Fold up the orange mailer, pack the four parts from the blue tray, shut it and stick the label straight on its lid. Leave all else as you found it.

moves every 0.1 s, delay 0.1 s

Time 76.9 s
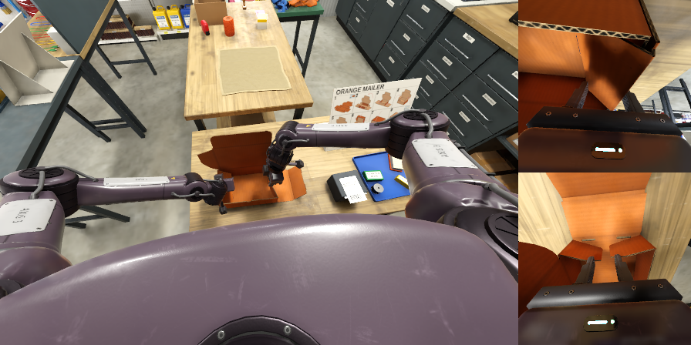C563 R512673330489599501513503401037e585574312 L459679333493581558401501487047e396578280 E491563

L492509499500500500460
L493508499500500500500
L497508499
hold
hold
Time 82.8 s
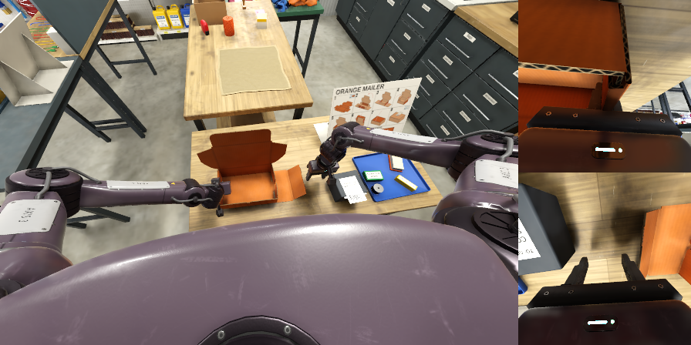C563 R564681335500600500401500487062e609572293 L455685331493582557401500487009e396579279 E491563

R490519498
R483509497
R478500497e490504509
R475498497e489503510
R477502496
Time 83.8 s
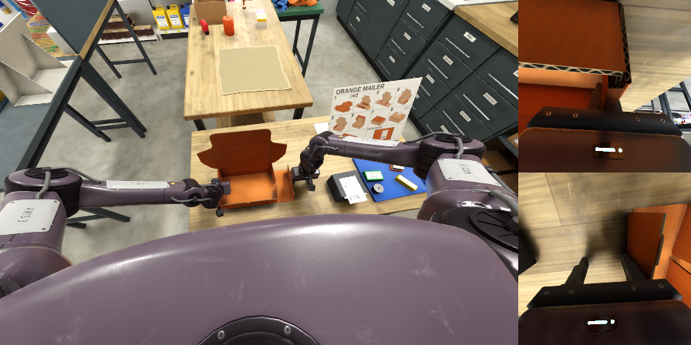C563 R548689333500600500401500488061e599578299 L455685331493582557401500487009e396579279 E491563

R494494495500500504500
R492488494499500510500
R488485494498499517500
R482486494497499523500
R476487494496499527500
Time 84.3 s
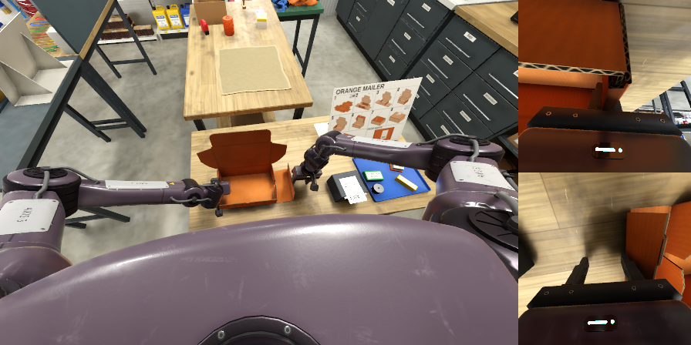C563 R545684332483599499402483489060e608575293 L454685331493582557401500488009e395578279 E491563

R470487494496498529500
R465488493497498530500
R464488493497499527500
R466489493497499523500e497507499
R467490493498499515500
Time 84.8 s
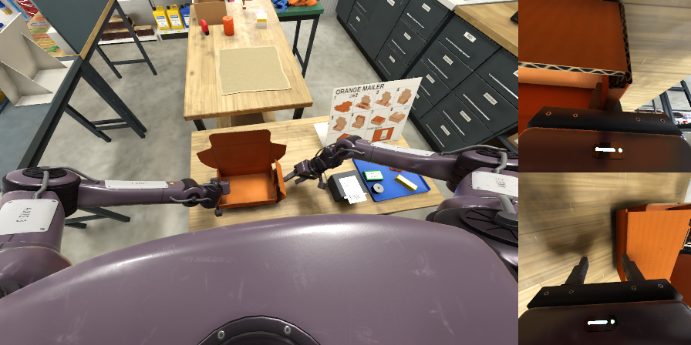C563 R531676330437577493423436491062e611576287 L455685331493582557401500489009e395578279 E491563

R468490494499499508500 L500505500
R470491495
R473493496500500497500
R478496497501500489500
R484499498502500482500
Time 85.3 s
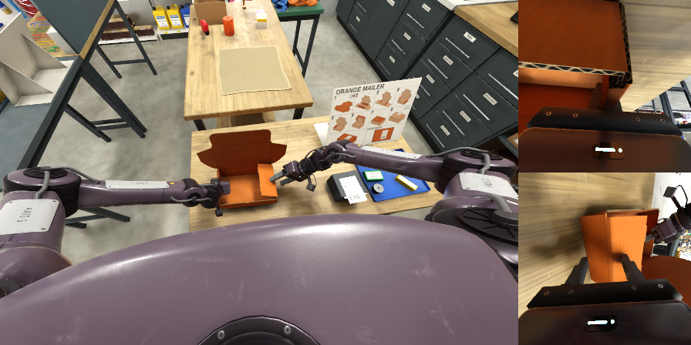C563 R515672328432573491428431492062e607579291 L454685332493582557401500488009e395579279 E491563

R490503498503500476500
R494505499504500472500
R497507502507501473500e470502526
R498508506512502477500e471503521
R498507510518503484500e482505511
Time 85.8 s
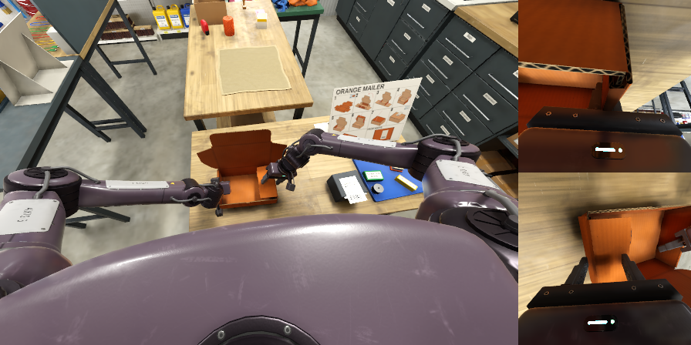C563 R511674328470595500405470488062e595580302 L455685331493582557401500488009e396579279 E491563

R499505514524503490500e492506502
R500504516527503492500e496507498
R499503517527503493482e494506500
R499503515525503494500e492503504
R501504513521503495468e489499508
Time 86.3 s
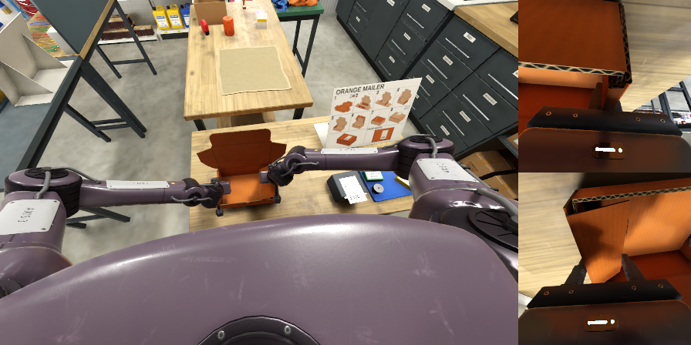C563 R510677336488589544401494486062e591583303 L455685332492582557401500487009e396579279 E491563

R505506508513502497500e491497507
R508508504505501499460
R509509502501500500490
R509509501501500500490
R506508500500499500490
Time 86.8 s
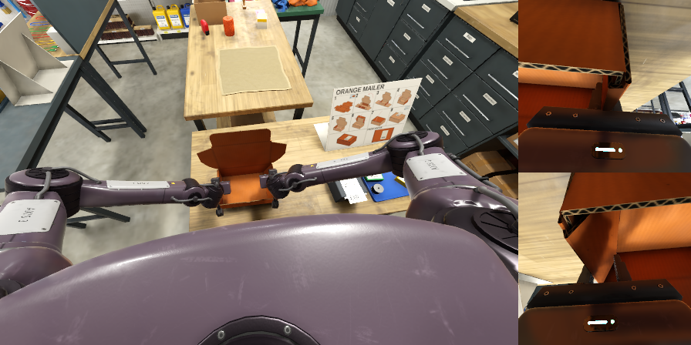C563 R513680339493581558401500488025e589582305 L455685332492582557401500487009e396579279 E491563

R506508500499500500490
R506507500499500499476
hold
R502501500
R503502500
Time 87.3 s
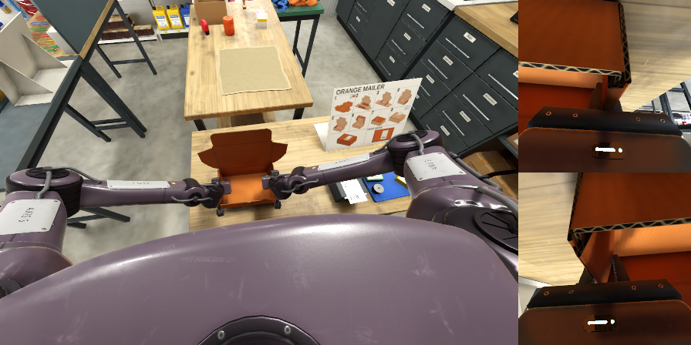C563 R515683339493581558401500487018e590582304 L456685331493582557401501487009e396579279 E491563

R499503499500500500500
R498504499
R498505498
hold
hold
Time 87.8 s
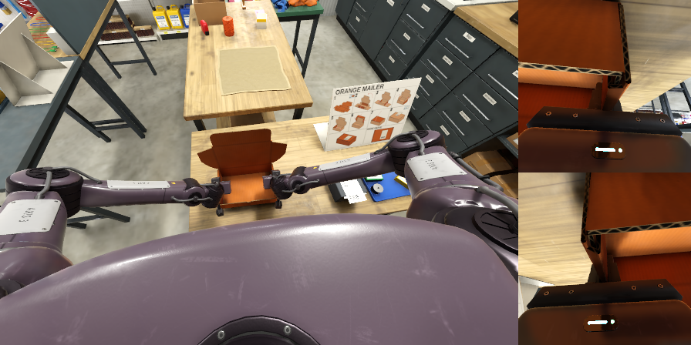C563 R516683340493581558401500488009e589582305 L455685332493582557401500487009e396579280 E491563

hold
hold
hold
hold
R497506499500500500508
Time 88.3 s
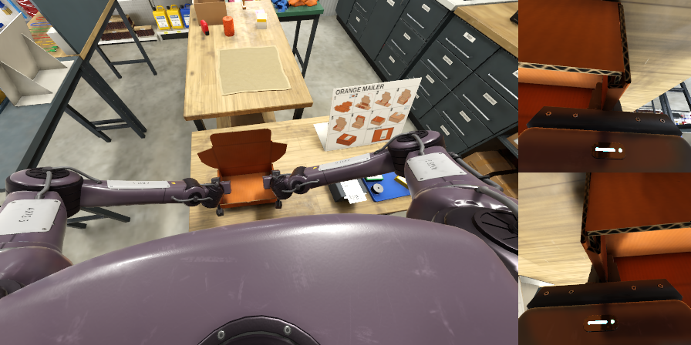C563 R516683340493581559401500488008e589582305 L455685332493582557401500487009e396579280 E491563

R498507499
R498509499
R498512499
R499514499
R499514500499500500508
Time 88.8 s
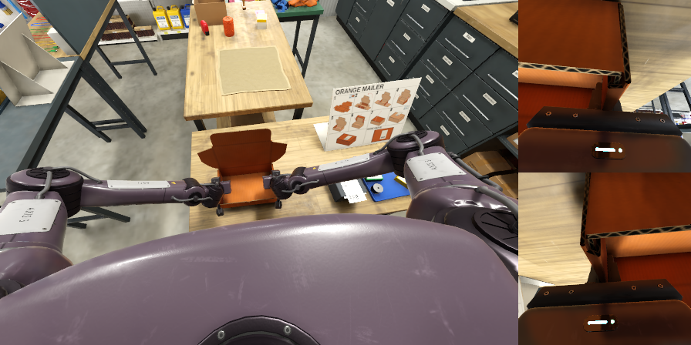C563 R516684340493581558401500488009e589582305 L455685332493582557401501487009e396579280 E491563

R499514500
R499513501
hold
hold
R499509501
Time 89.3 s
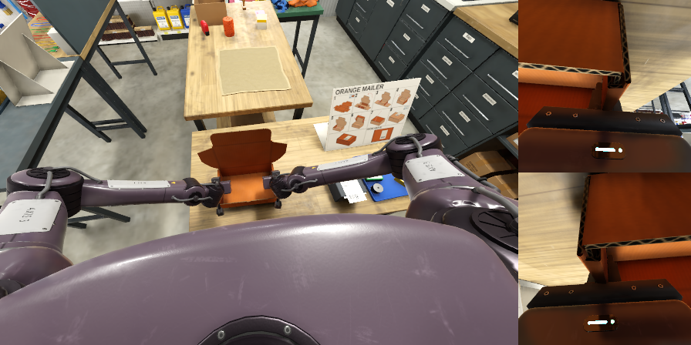C563 R516685340494582556401500488010e589583305 L455685333493582557401501487009e396579280 E491563

R499507502
R499505502
R499503502
hold
hold
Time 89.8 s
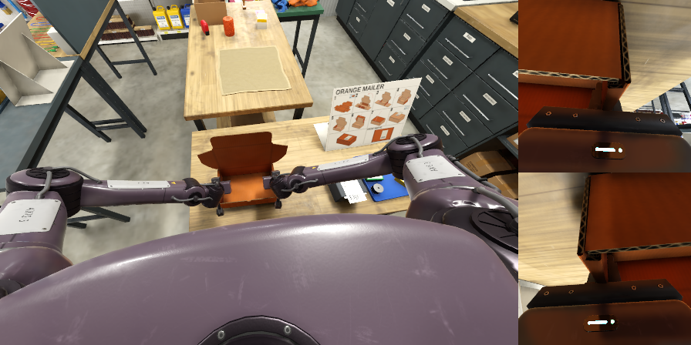C563 R516685340494582556401500488010e589583304 L455685332493582557401501487009e396579280 E491563

L500500500500500500500
hold
hold
hold
R499503501503500501490 L500500500501500500517
hold
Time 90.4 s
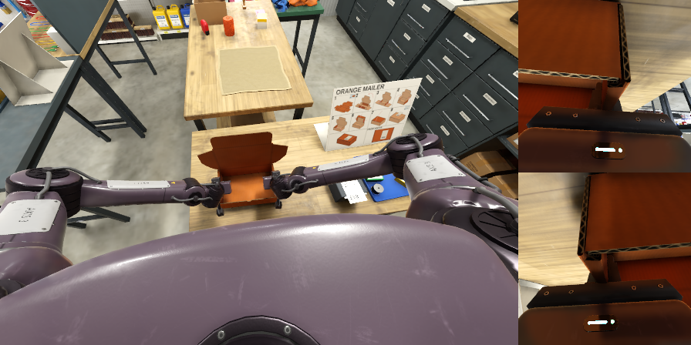C563 R516685339494582557401500488010e590583304 L456685332493582556401500487009e396579279 E491563

hold
hold
hold
hold
hold
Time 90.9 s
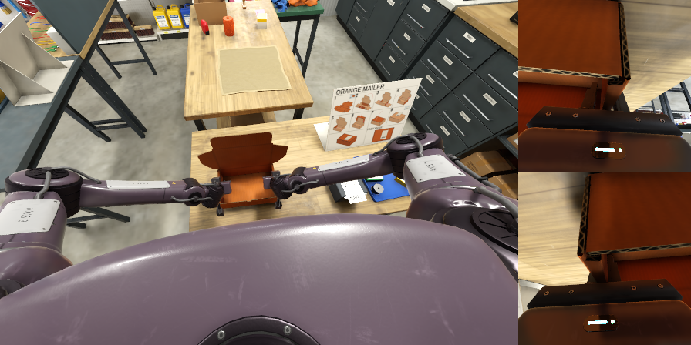C563 R516685339493582557401500488009e590583304 L456685332493582557401501487026e396579279 E491563

L499497499502500501500
L497491499
L498479499
L500466500500500500540e486487494
L498460498499502499540e482482491
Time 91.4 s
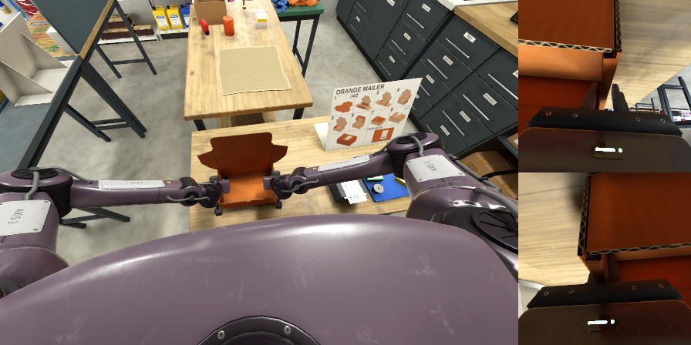C563 R516685339493582557401500488009e590583304 L455676331493581558401500487026e392575277 E491563

L493461494498505499540
L484465486495512498540
L475469478492520496540
L469472471490524495540
L467472468489525495530
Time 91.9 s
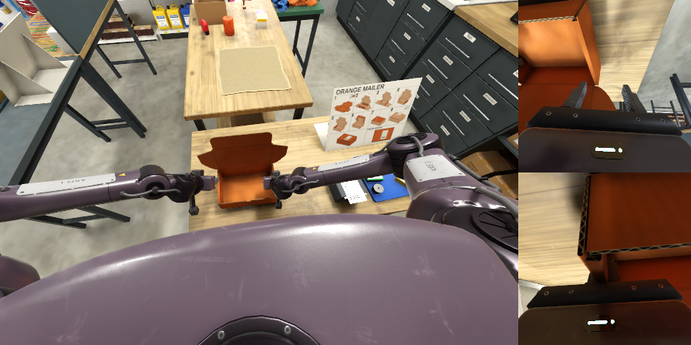C563 R516685339493582557401500488009e590583304 L445657322512587548401506514074e375558259 E491563

R501502501 L469472469489526494500
R503500501 L473471473491527493500
R508500500 L481469482496529491500
R514500500 L491467491501530488500
R520501498 L497466497504530486500
